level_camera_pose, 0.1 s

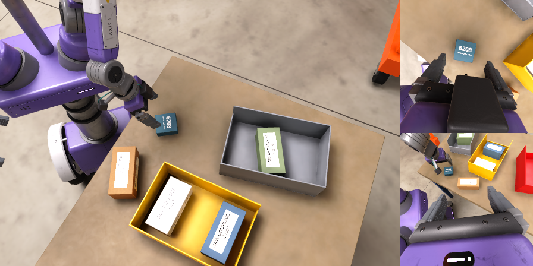R -458 610 279, 75 65 12, 20 -5 -98, 94. L -165 826 474, 38 92 4, 15 -2 -99, 94. Camera 946, -3 90 43, 100 3 0
R386653320575565512520495402094 L459706369538592504515498401094

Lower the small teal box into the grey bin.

L459715369539592505513500401094
